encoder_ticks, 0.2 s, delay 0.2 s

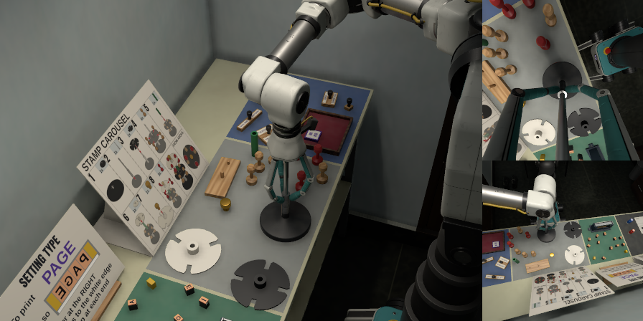R joints 86 36 -99 114 -102 80 132, 397 -58 98, 0 0 -100, -60 80 0, 14, tips 0 -14 198, 11 6 199, -12 7 199. Torso joints 307. Base. Camera 74 830 1140, 31 -64 -70, -92 -40 -4
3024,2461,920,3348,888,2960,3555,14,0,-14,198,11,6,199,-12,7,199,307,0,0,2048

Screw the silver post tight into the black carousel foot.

3024,2461,920,3347,888,2959,3550,16,0,-15,198,12,7,199,-13,8,199,307,0,0,2048
